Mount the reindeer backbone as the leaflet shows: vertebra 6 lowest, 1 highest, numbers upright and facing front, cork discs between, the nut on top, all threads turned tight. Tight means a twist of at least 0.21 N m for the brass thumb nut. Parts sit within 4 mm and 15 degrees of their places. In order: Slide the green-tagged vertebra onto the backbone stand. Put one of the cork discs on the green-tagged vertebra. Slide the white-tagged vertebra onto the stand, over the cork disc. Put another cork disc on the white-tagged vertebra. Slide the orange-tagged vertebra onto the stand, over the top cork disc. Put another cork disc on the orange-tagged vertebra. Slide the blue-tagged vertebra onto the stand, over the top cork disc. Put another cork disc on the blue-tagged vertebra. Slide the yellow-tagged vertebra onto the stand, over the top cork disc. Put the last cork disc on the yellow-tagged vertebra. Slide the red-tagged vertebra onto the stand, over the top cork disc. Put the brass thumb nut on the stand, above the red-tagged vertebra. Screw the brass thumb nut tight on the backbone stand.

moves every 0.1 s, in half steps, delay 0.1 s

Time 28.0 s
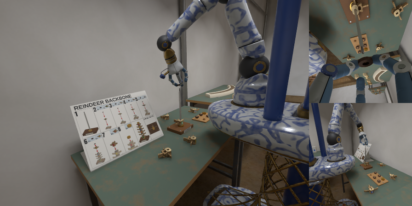C514 R535528459534587537494463593036t500490646i527516648m469518647e580429420

R502524498
R500524500
R500526500
R500532500
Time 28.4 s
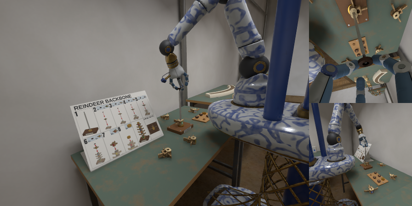C514 R535534459532587538495462592036t500490646i527516648m469518647e577430421

R500542500
R500562500
R500582500
R500594500
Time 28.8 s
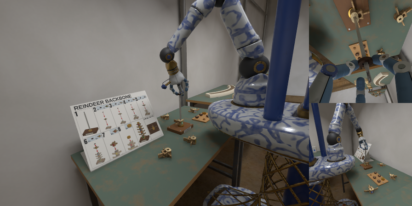C514 R535546459533587538495462592036t500490646i527516648m469518647e568434422

R500598500
R500598500
R500596500
R500586498
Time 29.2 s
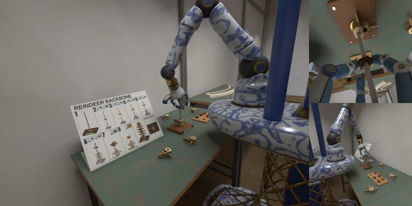C514 R535567459533587537495462592036t500490646i527516648m469518647e553445423

R500568498
R500546500
R500526500
R500510500
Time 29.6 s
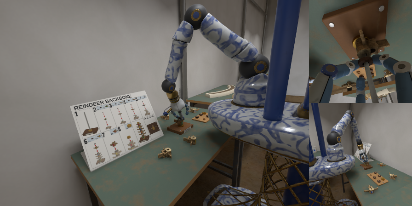C514 R535581459533587537495462592036t500490646i527516648m469518647e546453423

hold
R500500500
hold
Rt500499501
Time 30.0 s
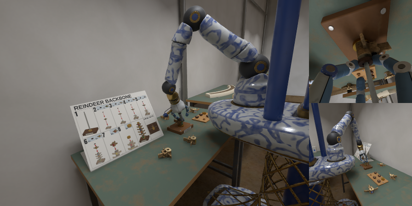C514 R535582459532587537495462592036t500490646i526517648m469518647e545453423

Rt500499500i498498499
R500498500t500500499i501500500
R489484490t500500499i501501500m499501500
R474466475t500499500i502501500m498501500e516482499
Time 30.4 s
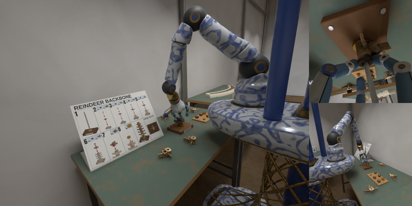C514 R535581459533587537495462592037t500488646i527517648m469518647e546452422

R467444456500502500500t500498500i502501500m497502500
R465424442498504500500t500491500i504502499m495503500
R485406443494508501500t500480500i507503499m491505500
R515390456492512501500t500477501i509504499m489506500
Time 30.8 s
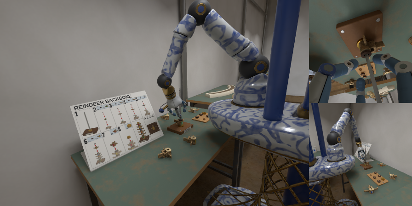C514 R528567448533587536497463593046t500483646i530519648m465520647e555443420

R536382465490514500500i506502500m493504500
R540380468488516500500i502500500m497501500
R544382481488518502500t500497500i498499500m501499500
R551384500486518502500i497498500m503498500
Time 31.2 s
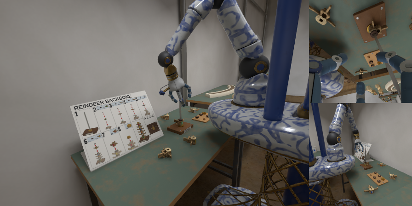C514 R535542440534591526507470595070t500463647i536521647m457525647e578430419

R562400532486518502500m504498500
R568422566486520502500m504498500
R568450590485522504500m504498500
R563476608485522504500m504497500
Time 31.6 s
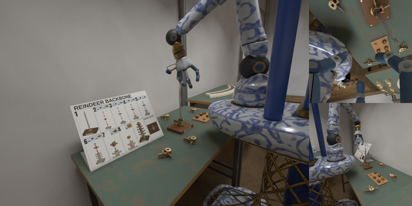C514 R548522450533594511521481596066t500462647i534519647m461523647e597425420

R560496615487522504500m505497500
R556508619487520506500
R552520618489520506500
R547534619489520506500
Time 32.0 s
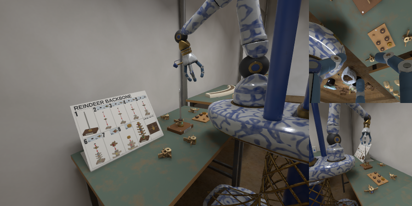C514 R561522474529596495537494593062t500462647i534519647m466520647e593426428

R538552616490520509500
R531566610492520509500
R522580603492518509500
R515592596492516509500
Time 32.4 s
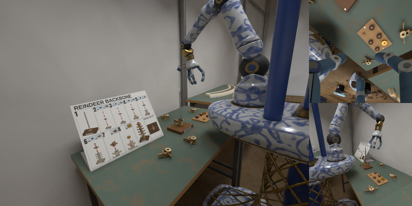C514 R568533498522596483551504586061t500462647i534519647m466519647e581435447

R510598591493516507500
R508600588495514507500
R506602586497512508500
R507602584499510508500
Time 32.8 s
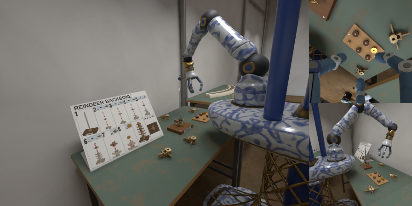C514 R569554517514596474560513579061t500462647i534519647m466519647e575453469

R505604584499506506500
R505602584
R505586570
R502562549
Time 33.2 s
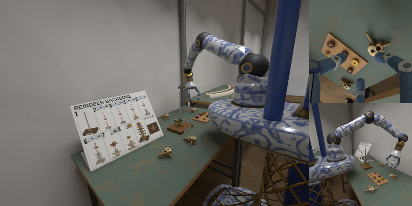C514 R570576535510595471562516577061t500462647i534519647m466519647e576476486

R501536529
R500516512
hold
hold
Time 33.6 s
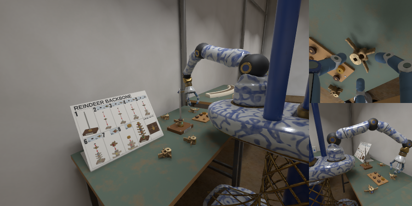C514 R570582540510596472562516577061t500462647i534519647m466519647e576481488

Rt500504500m503498500
Rt500512500m511494500
hold
hold
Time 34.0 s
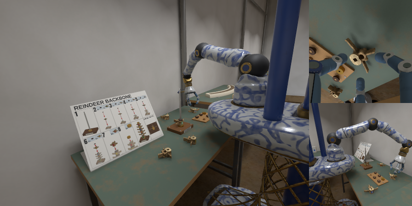C514 R570582540510596473562515577052t500469647i534519647m472516647e576481488

hold
hold
hold
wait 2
R502518502
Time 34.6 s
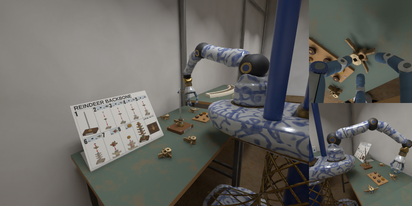C514 R570582540510596473562515577045t500474647i534519647m477513647e576481488

R501534504
R502536502
R500526500
R500522500
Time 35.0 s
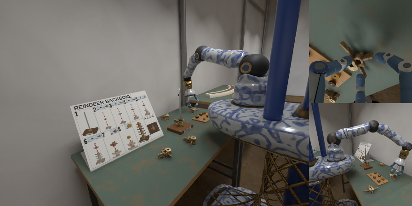C514 R570589541510596473562516577045t500474647i534519647m477513647e576486490

R500522500
R500520500
R500516500
R501510496
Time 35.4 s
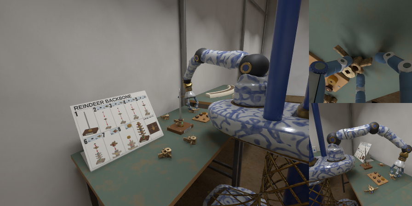C514 R570594541510596473562515577045t500474647i534519647m477513647e576489491

R503504494
hold
Ri501501500
R500500500500500498500i501501499
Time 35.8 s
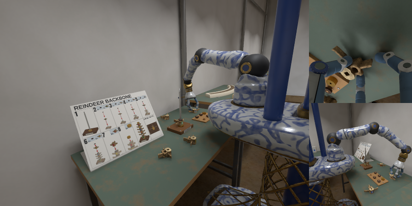C514 R570594540510596473562515577045t500474647i534519647m477513647e576489491

hold
Ri501501499
Rt500507500m508495500
hold
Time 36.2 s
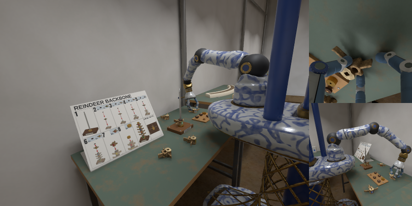C514 R570594540511596473562515577044t500475647i535520646m478513647e576489491

Ri500500501
Rt500505499m507495498
Rt500507498m509493497
Rt500509497i499499500m511491495
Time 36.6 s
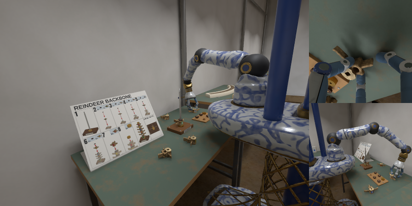C514 R570594540511596473562515577039t500479648i535520647m483512648e576489491

Rt500510496m512489494
Rt500511495i499499500m511487494
Rt500512494m509485493
hold
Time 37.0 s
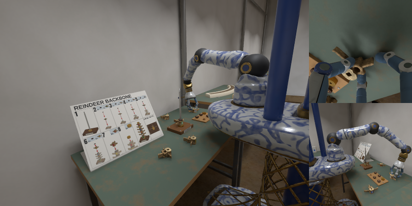C514 R570594540511596473562515577037t500480647i534519647m484512648e576489491

hold
R498474498
R495446491
R486422471500498500500
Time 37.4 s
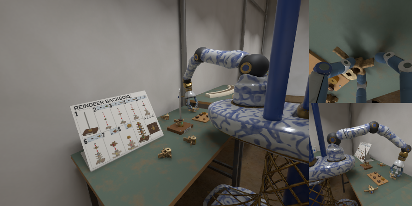C514 R570589539511596473562515577036t500481646i534519647m484512648e575484489

R478406450500494500500
R470400434500490500500
R467402428500490498500
R466404425500490498500
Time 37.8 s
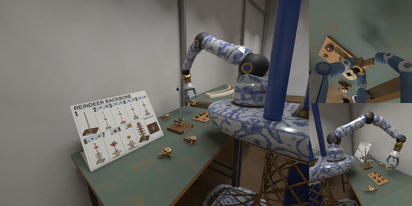C514 R564568526512596475557513581036t500481646i534519647m484512648e572463476

R464404425498488500500
R466404425498486500500
R466404425498486498500
R464406423500486498500
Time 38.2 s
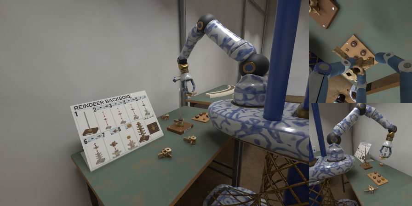C514 R557547510515596478549512586036t500481646i534519647m484512648e573446459

R462410423500486500500
R457418418498488500500
R449426415498488498500
R440438409498488498500
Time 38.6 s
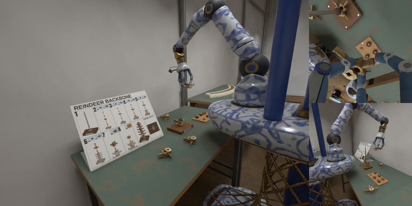C514 R547529492518596480540511591036t500481646i534519647m484512648e578435443

R434450406500488500500
R430462406500490500500
R432474410498492500500
R443486428498494500500
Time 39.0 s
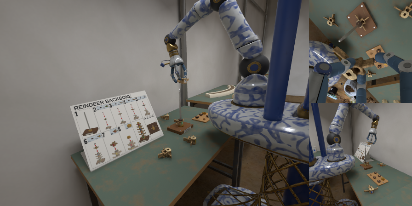C514 R533521472519596482533511594036t500481646i534519647m484512648e579432434

R461494451
R482498477
R495498493
hold
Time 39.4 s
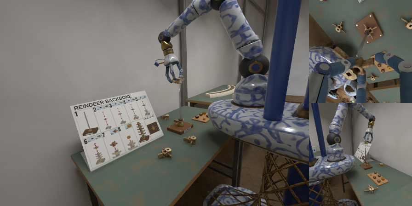C514 R528520465520596482532511594036t500481646i534519647m484512648e578432432

hold
R498514500498496498500
R498526502499494496500
R498530502501496496500
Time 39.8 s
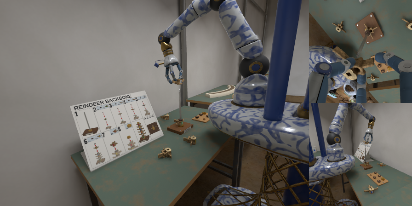C514 R528523465522596482530511595036t500481646i534519647m484512648e576433433

R500528500500498498500
R500526500
R500524500
R500524500
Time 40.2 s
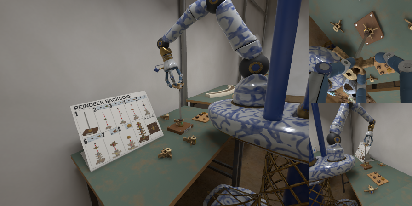C514 R527529465523596482529511595036t500481646i534519647m484512648e573434434

R500524500
R500522500
R502522500
R502528500
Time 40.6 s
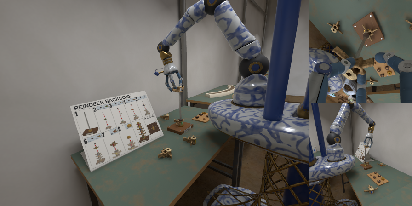C514 R527534465523596482529511595036t500481646i534519647m484512648e571435435

R500536500
R498554500
R500572500
R500586500
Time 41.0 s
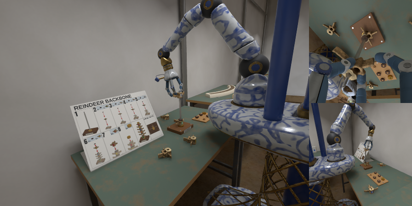C514 R527546465523596482529511595036t500481646i534519647m484512648e566439438

R500592500
R500594500
R500590500t500500501m502496498
R500576500m504493497
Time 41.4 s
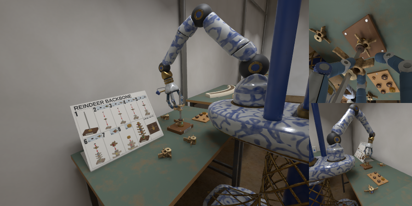C514 R527567465523596482529511595037t500481647i534519647m483512648e557448443

R500560500m505491496
R500542500t500503499m506488495
R500524500t500506498m507487494
R500510498t500508496m508485493
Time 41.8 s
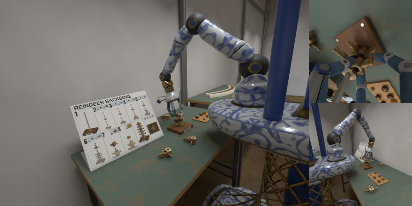C514 R527577465523596482529511595037t500478648i534519647m483510647e553453446

hold
Rt500503499m502498500
Rt500505498m503496499
R500500500m503497500
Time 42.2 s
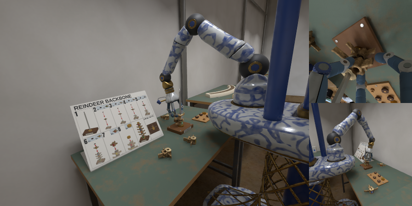C514 R527577465523596482529511595037t500479647i534519647m483511647e553453446

R500500502t500501499m501498499
R498500502t500499500m500499499
R498498502t500498500i501501500m499499499
R497492504t500498500i502501500m499500499
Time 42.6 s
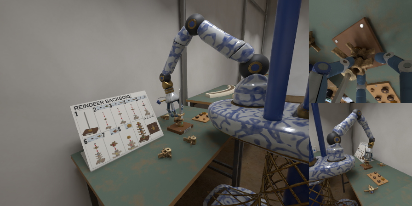C514 R527577465523596482529511595039t500478647i534519647m482512647e552453446

R492474513t500497500i503502500m498500499
R490454525t500493500i506503500m494503500
R504452547505504497500t500485500i510506500m485507500
R525460569509510493500i508505500
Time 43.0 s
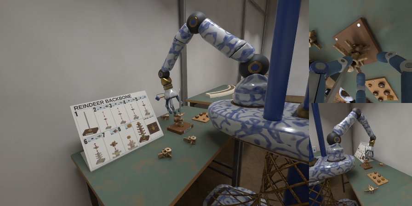C514 R526569471523596483530509595053t500470647i539522647m476514647e555451446

R555484570516518488500i504502500
R581506562523524483500t500498500i499500500
R591516553526528478500i497498500m499501500
R595518550527530474500i496498500
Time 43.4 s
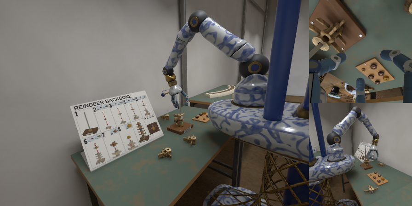C514 R542569486532595493546491588068t500462647i542524647m467519647e556450446

R596522548527530474500i496498500
R598524542524528476500i496498500
R604530531518522479500i496497500
R610534520513516484500i495497500
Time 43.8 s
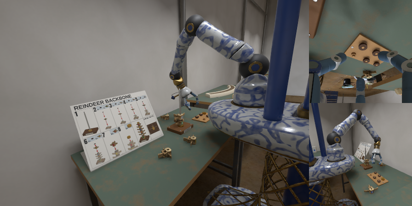C514 R564574495547588499560469574064t500462647i538522647m467519647e552455448

R610538506508508489500i495497500
R604540495
R581534487
R555524487
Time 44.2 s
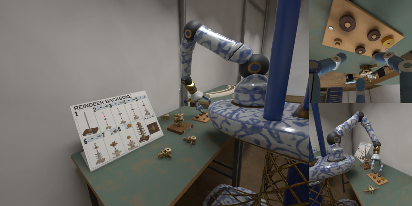C514 R586582495551586500561464570061t500462647i534519647m467519647e552459453

R528512490500500500500
hold
hold
hold
Rt500515501i502502500m502499500
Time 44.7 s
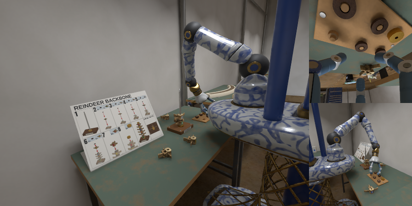C514 R589584494551586500561464570061t500462647i533519647m467519647e552459454

Rt500512503
Rt500513502i502501500
Rt500517498
hold
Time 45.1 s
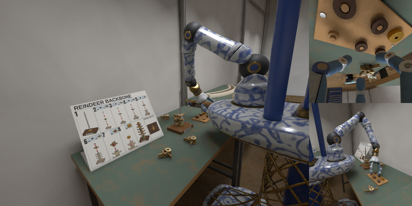C514 R589584494551586500561464570052t500476650i535521647m469518647e552459454

hold
Rt500503499
hold
hold
R501510494
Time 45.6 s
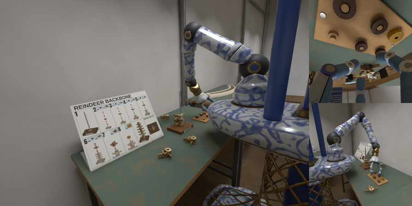C514 R589584494551586500561464570043t500488647i535520647m469518647e552459454

R502518490
R501522492
R501522496
R500522498
